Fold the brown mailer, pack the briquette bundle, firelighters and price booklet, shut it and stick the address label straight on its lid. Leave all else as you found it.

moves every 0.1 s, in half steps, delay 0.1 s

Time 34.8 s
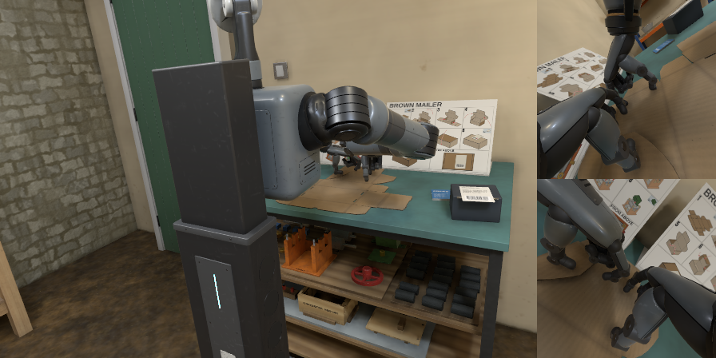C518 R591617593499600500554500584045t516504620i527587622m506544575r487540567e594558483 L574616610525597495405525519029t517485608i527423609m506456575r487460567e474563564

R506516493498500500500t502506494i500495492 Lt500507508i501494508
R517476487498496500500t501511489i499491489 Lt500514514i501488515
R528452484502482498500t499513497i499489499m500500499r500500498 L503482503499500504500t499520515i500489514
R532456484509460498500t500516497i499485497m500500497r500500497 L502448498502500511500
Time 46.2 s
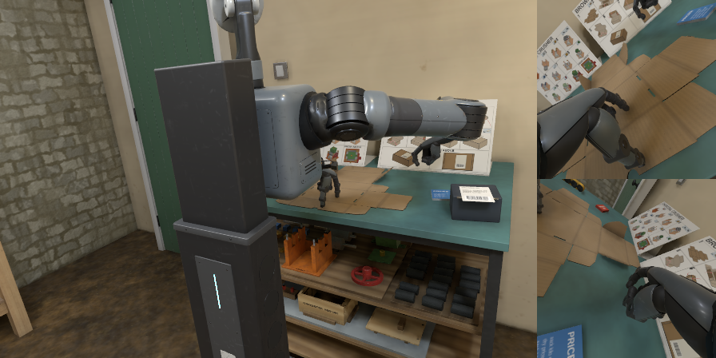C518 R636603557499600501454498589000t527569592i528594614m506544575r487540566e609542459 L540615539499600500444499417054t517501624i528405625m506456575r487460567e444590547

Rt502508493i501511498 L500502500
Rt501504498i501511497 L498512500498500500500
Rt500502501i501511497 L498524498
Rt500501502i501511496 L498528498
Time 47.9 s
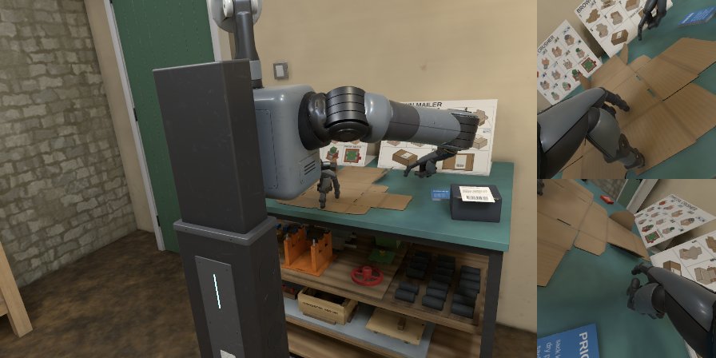C518 R633620558499600501454498589000t530582586i532631605m506544575r487540566e607548462 L540616539502600499444500417054t516502624i528406626m506456575r487460567e443591546

R476524536i500504498
R468512542i500503498
R462506545i500503498
R460502543i501504497
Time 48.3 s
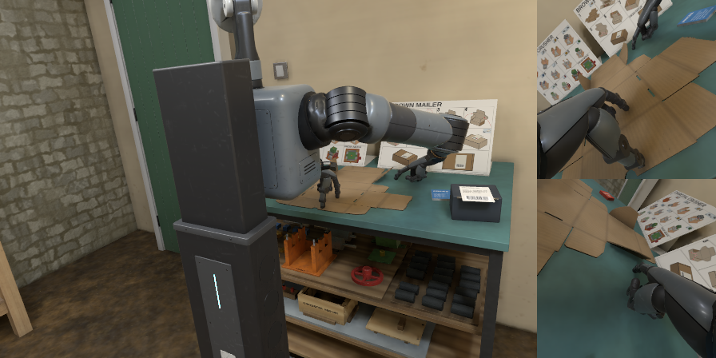C518 R626624565499600501454498589000t530582586i533636602m506544575r487540566e604551468 L541616539501600499444500417055t516502623i528406624m506456575r487460567e443591546

R458502536500498500500
R456502525502494500500i500503498
R457500517502488500500i500503497 Li500501501
R469490512503476503500i501504496e495496513
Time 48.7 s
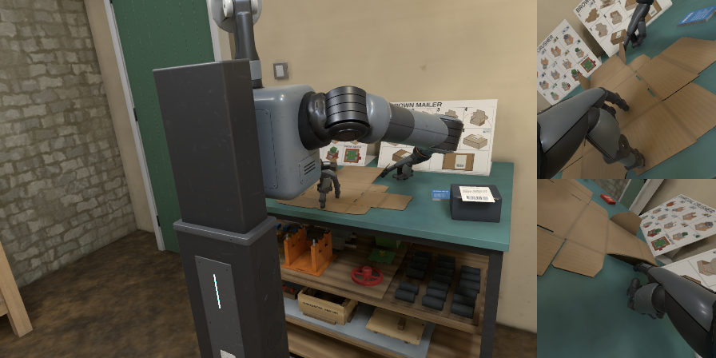C518 R617624572499600502451498587000t530582586i533639600m506544575r487540566e603552471 L541616539501600499444500417055t516502623i528406624m506456575r487460567e443591546

R479474510509462508500i501506493e490494527 Lt504499501
R487458505510448510500i501507491e483488539
R482448498510442510500i501508490
R468444485509448508500i501507490
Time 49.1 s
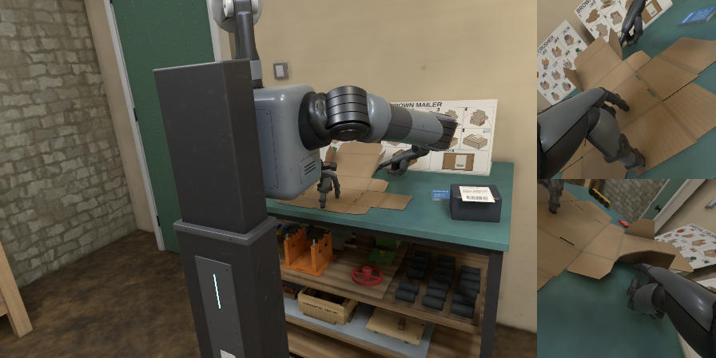C518 R613617572493600507428490569000t530582586i533642596m506544575r487540566e601551476 L541616539501600499444500417055t517503624i528407625m506456575r487460567e443591546

R455446472503458505500 Li500499500
R447452462498472498500i500502497
R442464455494486491500i501503495 Lt503498500
R434480453492496488500e531476433
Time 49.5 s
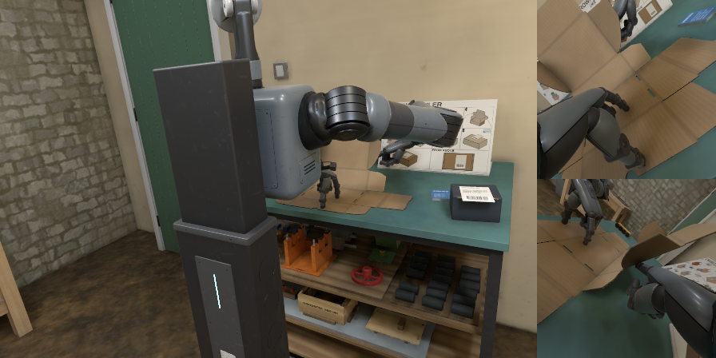C518 R602606566490599506413489549000t530582586i534647592m506544575r487540566e603548474 L540616539502600499444500417055t517502624i528406625m506456575r487460567e443591546

R429494458492498488500
R431518461493498492500i501503495
R439540462
R450556465498498500500 Li500500501
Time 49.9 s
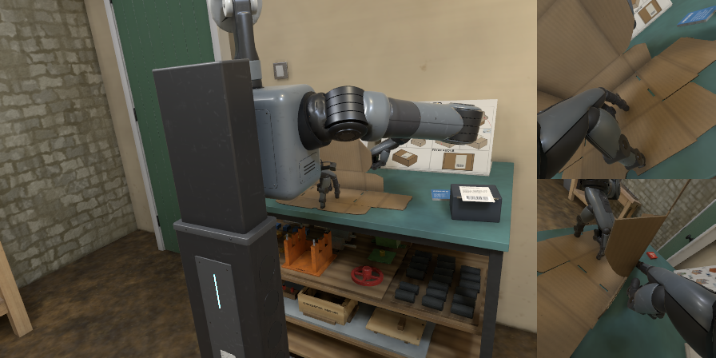C518 R588606556498600501413498548000t530582586i534648589m506544575r487540566e608545461 L540616539502600499444500417055t517502623i528406625m506456575r487460567e443591546

R460560469
R478542481i500500501 Lt503498501
R495518497i500498503
Ri499495507
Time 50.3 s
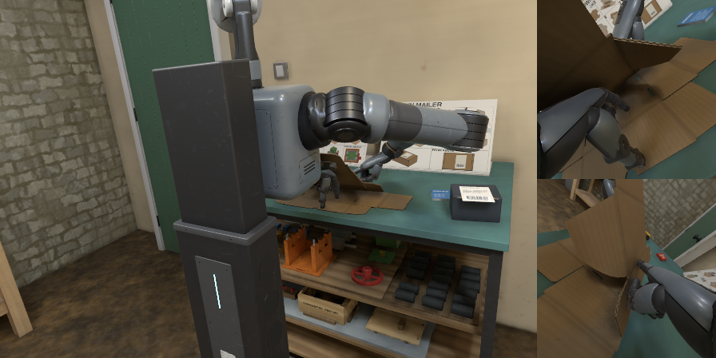C518 R581615550498600501413497548000t530582586i534650586m506544575r487540566e608548455 L540616539502600499444500417054t517502624i528406626m506456575r487460567e443591546

R502506502i499493510 Li500499499
R505504505i499493510
R524488523i499492510
R546474545i499492510
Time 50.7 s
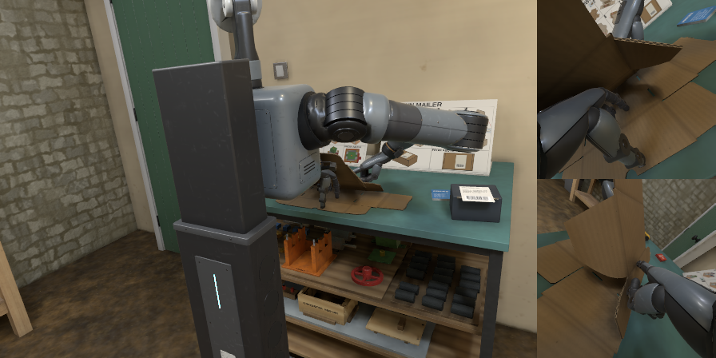C518 R580614551497600501412496548000t530582586i534647591m506544575r487540566e608548455 L540616539501600499444500417055t517502624i528405625m506456575r487460567e443591546

R565478549i499492509
R578494539500502498500i499493508e493492541
R584510520500506498500i500496505 Lt502498500
R585518502500510500500i500502498
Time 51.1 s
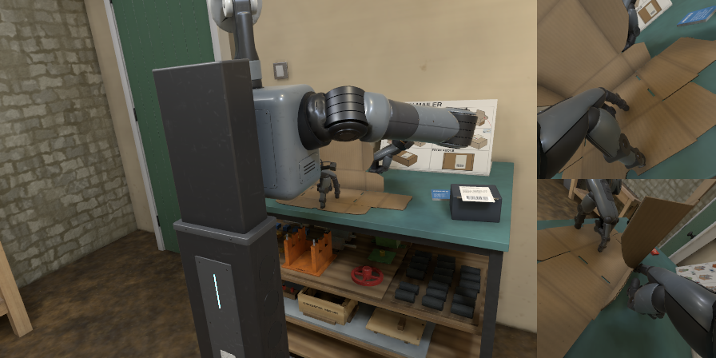C518 R595611559498600501413498549000t530582586i533637603m506544575r487540566e607548463 L540616539501600499444500417055t517502624i528406625m506456575r487460567e443591546

R583522483500512500500i501504495 Lt502498500
R582520471500514500500
R578516459500512500500i501504496 Li500500501
R576512453500510500500e509490467
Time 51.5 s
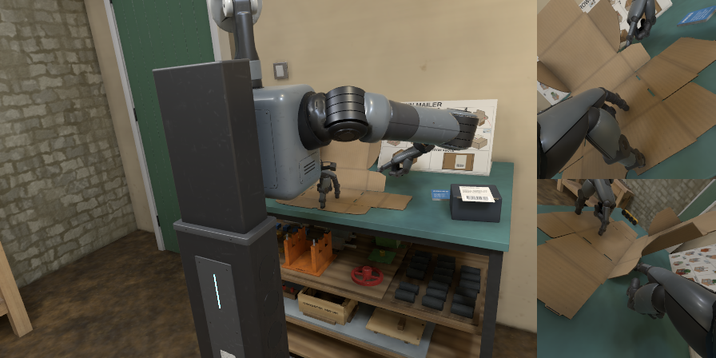C518 R612614554498600501418498557000t530582586i533641599m506544575r487540566e607548463 L540616539501600499444500417055t517502623i528405625m506456575r487460567e443591546

R574508450500510500500
R567506453498510500500i500501498 Lt502498501
R543506472498506500500i500502497
R518506494i500503496
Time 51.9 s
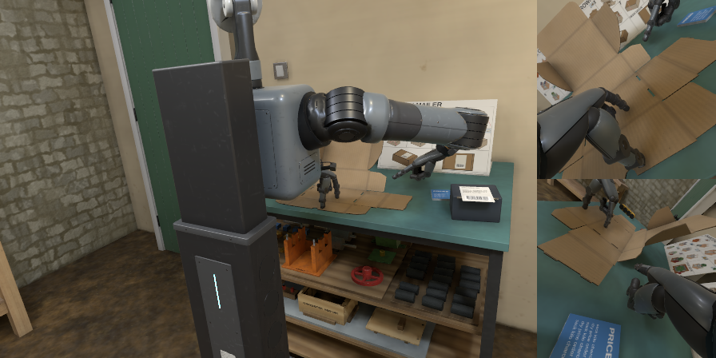C518 R626615544499600501422498563000t530582586i533643597m506544575r487540566e609547456 L540616539502600499444500417055t517502623i528406626m506456575r487460567e443591546

R503506503
hold
Li500500499
hold
